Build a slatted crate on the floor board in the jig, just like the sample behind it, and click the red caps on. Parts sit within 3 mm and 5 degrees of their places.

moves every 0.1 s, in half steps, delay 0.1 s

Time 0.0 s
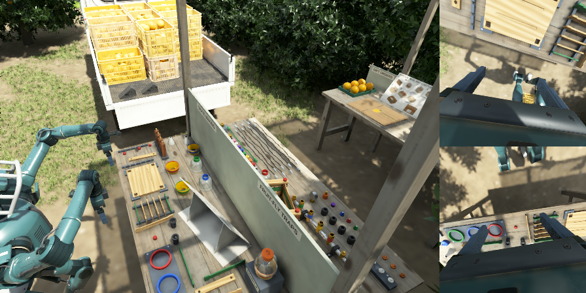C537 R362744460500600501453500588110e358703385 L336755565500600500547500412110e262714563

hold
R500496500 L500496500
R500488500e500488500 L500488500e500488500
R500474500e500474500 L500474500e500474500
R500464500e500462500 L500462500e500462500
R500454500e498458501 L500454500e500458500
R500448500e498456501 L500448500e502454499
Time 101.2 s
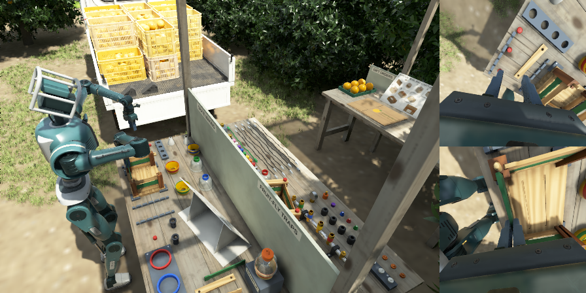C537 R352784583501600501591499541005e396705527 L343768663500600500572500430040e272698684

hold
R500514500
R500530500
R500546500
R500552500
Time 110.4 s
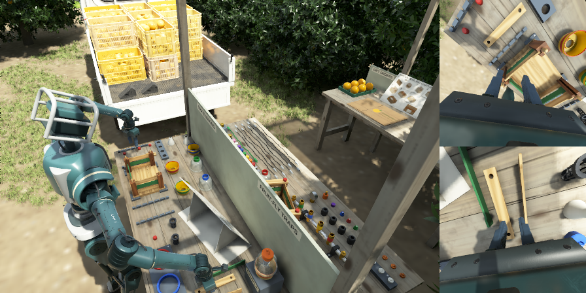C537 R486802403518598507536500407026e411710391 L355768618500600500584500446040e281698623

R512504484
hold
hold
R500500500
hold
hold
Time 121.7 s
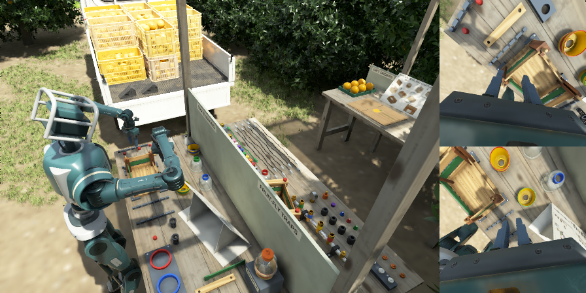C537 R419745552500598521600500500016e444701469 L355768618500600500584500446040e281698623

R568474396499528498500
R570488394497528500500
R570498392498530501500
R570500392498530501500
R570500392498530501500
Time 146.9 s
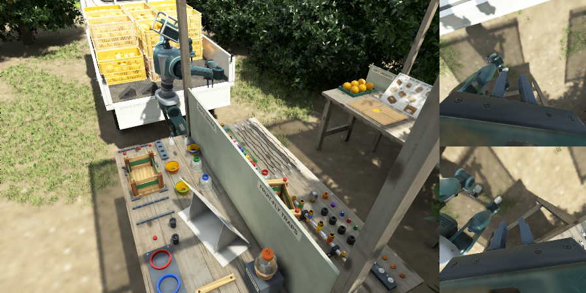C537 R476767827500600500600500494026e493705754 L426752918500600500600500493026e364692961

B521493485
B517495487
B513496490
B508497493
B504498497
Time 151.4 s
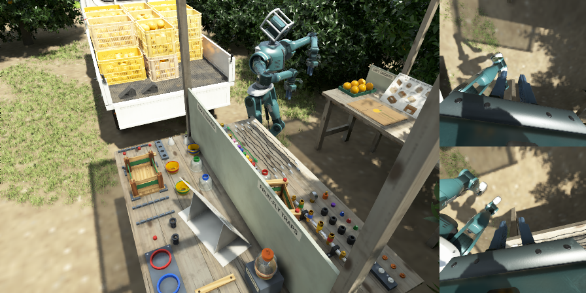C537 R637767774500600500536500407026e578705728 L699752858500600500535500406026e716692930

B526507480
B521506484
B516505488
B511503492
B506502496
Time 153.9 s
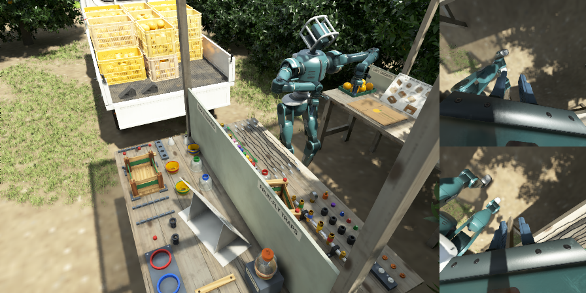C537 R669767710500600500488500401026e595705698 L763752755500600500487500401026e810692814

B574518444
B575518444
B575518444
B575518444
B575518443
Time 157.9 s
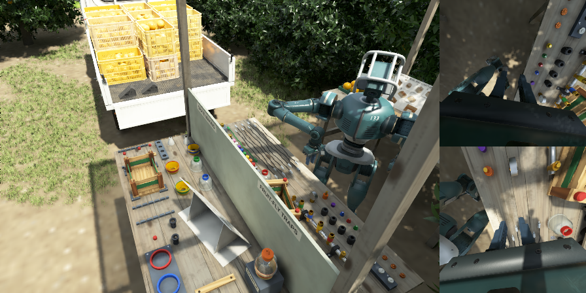C537 R626767568500600501410500457026e577705624 L714752511500600500409500459026e789692503

hold
hold
hold
hold
hold
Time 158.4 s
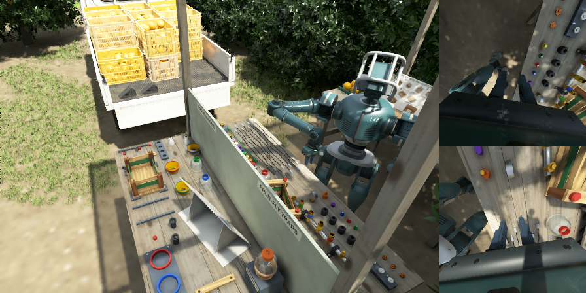C537 R625767567500600500409500459026e576705624 L713752510500600500408500460026e787692500

hold
hold
R484498512
R467496526500500503500
R446492544498500504500
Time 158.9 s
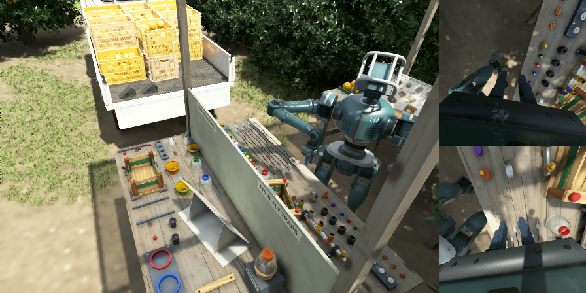C537 R624767567500600500409500458026e576705625 L712752509500600500408500460026e787692500

R428488557497500505500
R411486569497500505500
R404486575498500507500
R401488578498500507500
R398490578497500508500
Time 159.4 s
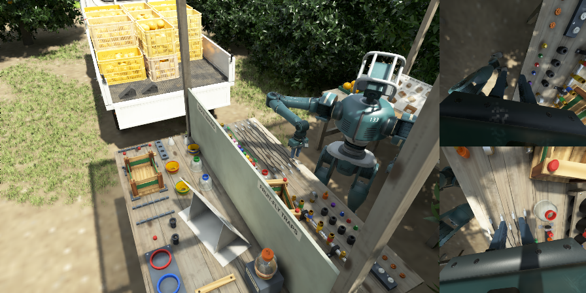C537 R604764582495600498409495459026e579706654 L712752509500600500408500460026e787692500

R398492578497500508500
R399496579498500507500
R398498578498500507500
R398500578498498507500e551512562 Le500498500
R398500578498498507500e545514549
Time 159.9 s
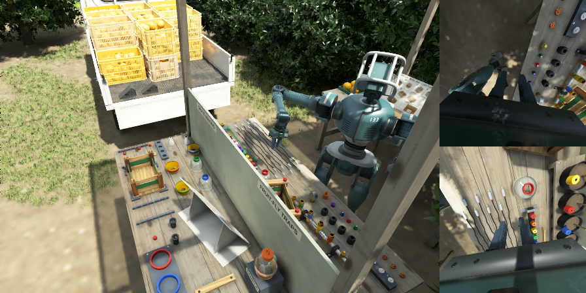C537 R577762603489599495410488459026e594707681 L712752509500600500408500460026e787692500

R400504577497500508500e538510538
R402518577497500508500e531508526
R404532575498500507500
R409552569498500507500
R416570565498500507500
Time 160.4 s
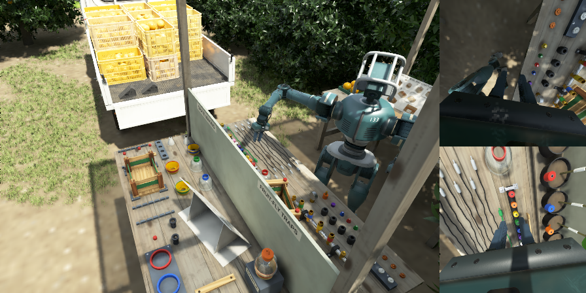C537 R551766623483598492411481459026e603710690 L712752509500600500408500460026e787692500

R424582558498500507500
R428588554498500507500
R430592553497498505500
R431590552497498505500
R437584547
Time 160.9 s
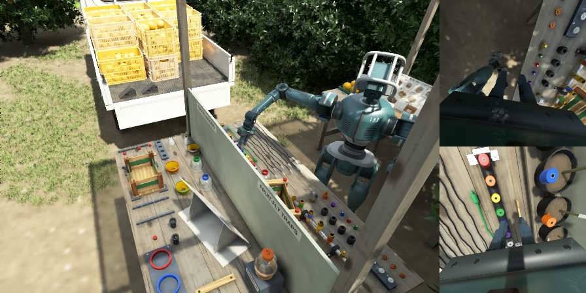C537 R530787639479597490412476459026e600709687 L712752509500600500408500460026e787692500

R446572539498500504500
R460552527498500504500
R475534519
R488516508
hold
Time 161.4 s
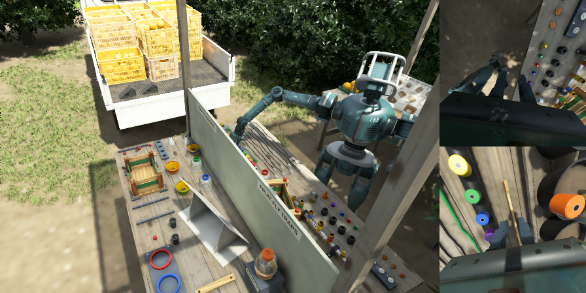C537 R518803649476596488413473459026e591709677 L712752509500600500408500460026e787692500

hold
hold
hold
R496514501
R490528501500502503500
R489538499
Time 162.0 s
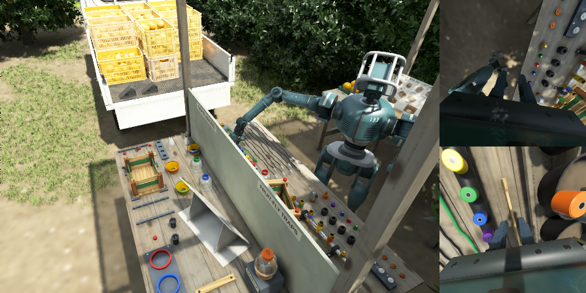C537 R517804649475596488413473459026e590710676 L712752509500600500408500460026e787692500

R490540498
R492536497
R493528498
R496516498e494514487
Re499508498
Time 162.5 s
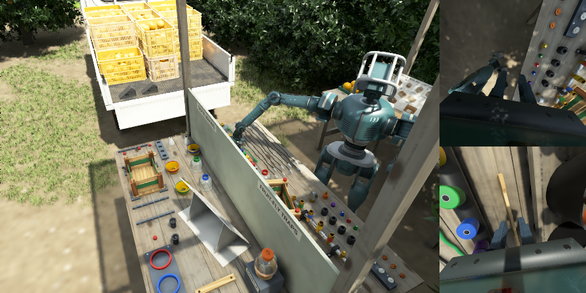C537 R515813649474596488413472460026e585712667 L712752509500600500408500460026e787692500

hold
R500498500500500500474
hold
hold
hold
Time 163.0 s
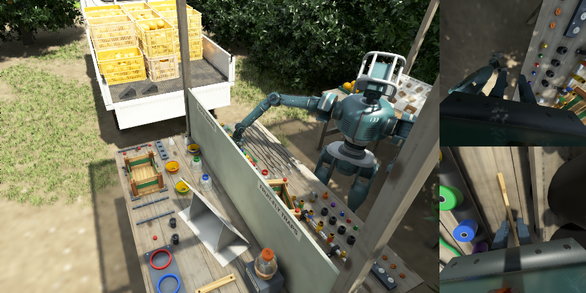C537 R514814648474596489413472460015e585713667 L712752509500600500408500460026e787692500

hold
hold
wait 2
R503482500 L493508504500486500500
R510464496500504500500 L481516509500470500500
R525446483500510497500 L468526512500452500500
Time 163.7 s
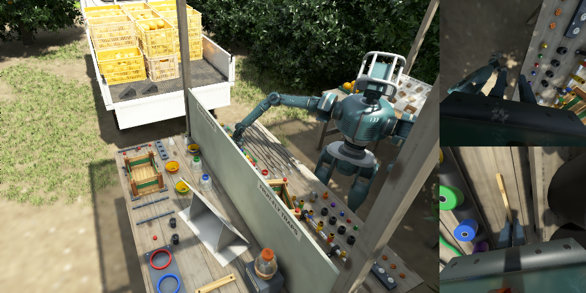C537 R514814649474596489413472460005e585713668 L712752509500600500409500459026e786692499

R542434469500518497500 L458534515500436500500
R554422458502526496500 L450542519500420500500
R561414455502532496500 L446546520500414500500e424490471
R566412451502534496500 L449542520501418502500e425492478
R567412449500534494500 L455536518500430503500
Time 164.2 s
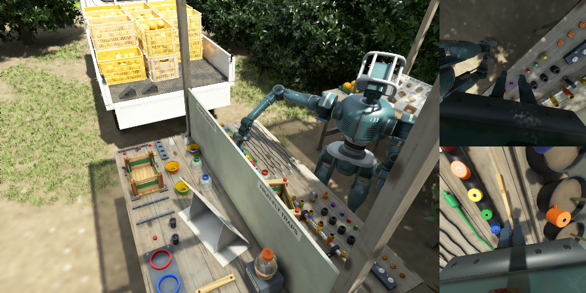C537 R526795641475597494406474476005e595708682 L701762514501600500450500413026e770690492

R570414450502534493500 L469526513498448501500
R573418447502536493500 L481516509500466500500
R579430442499538493500 L490508504501482502500
R587444435499542493500
R593462430499544490500 L500500500
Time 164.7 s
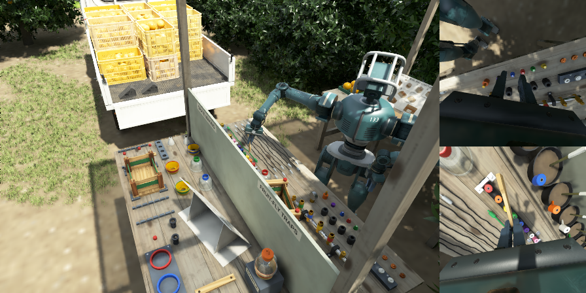C537 R545773627479598501403479507005e600707687 L693768517500600500490500401026e759690489

R597478426499546490500
R602492425498548491500
R602500425496548493500
R602502425496548493500
R600502423496550493500
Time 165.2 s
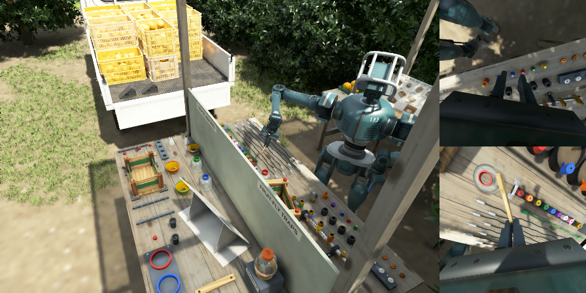C537 R570767608487599506413485547005e592707679 L693768517500600500490500401026e759690489

R599500425495550494500
R599502425495548494500e459500419 Le498500501
R599500425493548495500
R599498422493550495500
R599500422493550495500
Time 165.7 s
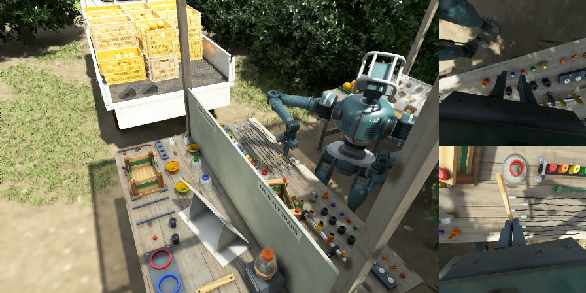C537 R596767589494600506440492580005e581707658 L693768517500600500490500401026e759690490

R595502423493548495500
R586500434492544497500
R573500444493538498500e495504412
R553500457496528498500e501498428
R533500471496518498500
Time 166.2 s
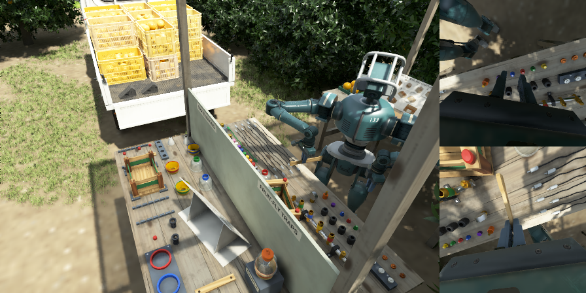C537 R620768570499600501476499597005e576709630 L693768517500600500490500401026e759690489

R517500486
hold
hold
hold
B499499501
B496498503
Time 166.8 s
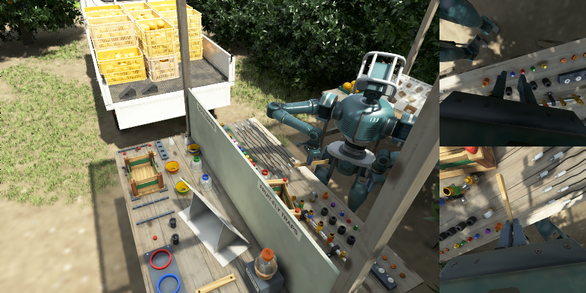C537 R625768566500600499484501599005e576709624 L693768517500600500490500401026e759690490

B491496505
B486493508
B481490511
B477487515
B473485517
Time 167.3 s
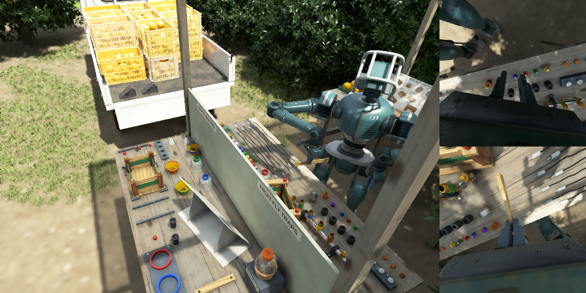C537 R626768570500600500482500598005e577709627 L695768521500600500492500400026e763690497

B469483520
B465481522
B461479525
B457476527
B453474530
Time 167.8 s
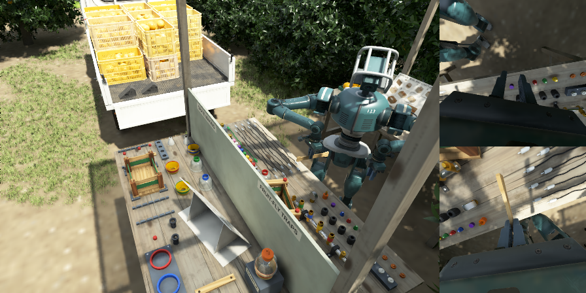C537 R632768584500600500474500597005e578709637 L705768541500600500500500400026e773690520

B450472532
B447471534
B445469535
B442467537
B440466538
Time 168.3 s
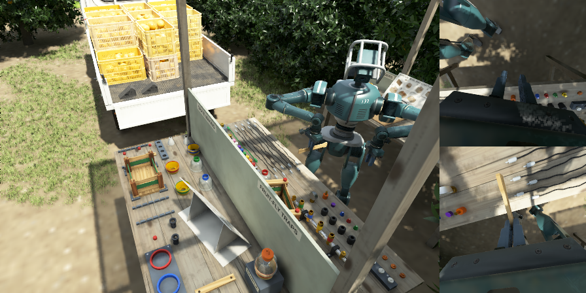C537 R638768603500600500464500593005e578709651 L714768568500600500510500401026e786690559

B438465540
B436464541
B435463542
B434462542
B433462542
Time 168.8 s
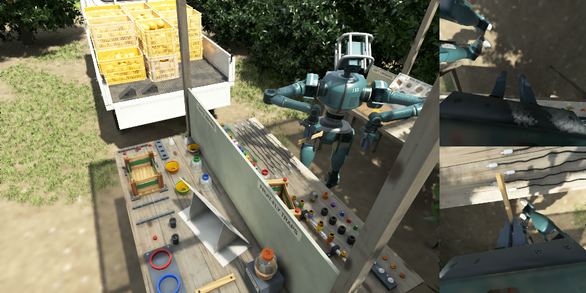C537 R642768633500600500450500586005e576709670 L723768611499600500526500403026e795690609

B433462543
B433462544
B433462543
B433462542
B434462542
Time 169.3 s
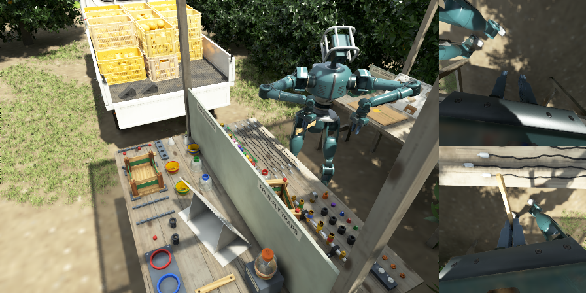C537 R642768663500600500437500577005e571709689 L726768654499600500541500409026e797690663

B436463541
B438464540
B439466539
B441467538
B443468536
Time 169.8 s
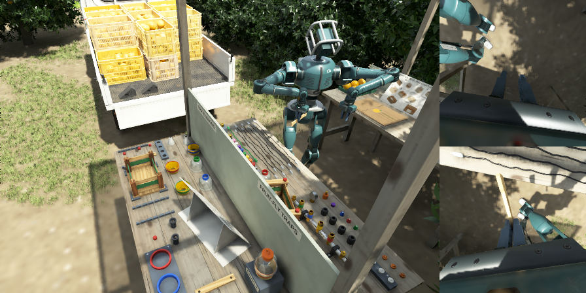C537 R637768691500600500426500567005e563709706 L721768694499600500554500416026e790690715

B446469535
B449472533
B452474531
B456476528
B459477526
